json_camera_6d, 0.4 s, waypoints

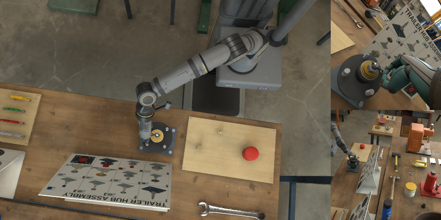R -68 95 1063, -1 24 97, -15 96 -23, 0, tips 15 33 91, 16 43 92, 6 36 62. Base. Camera 1172, 1 -23 -97
{"arm": {"position": [-0.068, 0.095, 1.063], "rotation": [0.988, 0.151, -0.030, -0.154, 0.960, -0.235], "gripper": 0.000, "thumb": [0.015, 0.033, 0.091], "index": [0.016, 0.043, 0.092], "middle": [0.006, 0.036, 0.062]}, "base": [0.000, 0.000, 0.000]}

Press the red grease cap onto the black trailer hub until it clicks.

{"arm": {"position": [-0.059, 0.097, 1.063], "rotation": [0.988, 0.151, -0.030, -0.154, 0.960, -0.234], "gripper": 0.000, "thumb": [0.015, 0.036, 0.090], "index": [0.016, 0.041, 0.091], "middle": [0.006, 0.036, 0.059]}, "base": [0.000, 0.000, 0.000]}
